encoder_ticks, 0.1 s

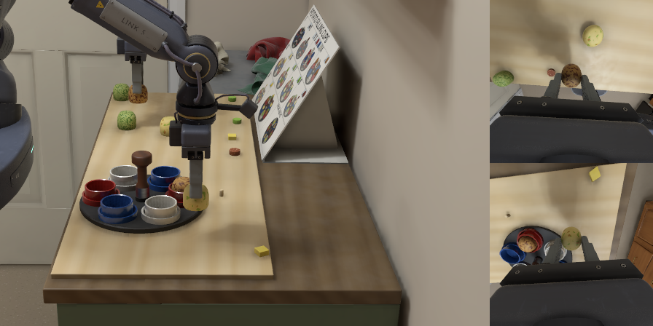R joints -4 37 -14 84 -13 58 0, 529 -282 110, 0 0 -100, -1 -100 0, 39. L joints -1 17 -6 115 -25 49 11, 389 266 115, 0 1 -100, -1 -100 -1, 39. Torso joints 528. Base. Camera 531 -1518 682, 6 92 -39, 100 -5 3
2001,2465,1884,3005,1898,2709,2048,39,2038,2239,1978,3360,1764,2605,2176,39,528,0,0,2048

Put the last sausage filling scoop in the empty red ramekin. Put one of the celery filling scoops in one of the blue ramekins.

2011,2430,1878,3040,1892,2705,2032,37,1953,2253,2006,3382,1761,2612,2294,38,528,0,0,2048
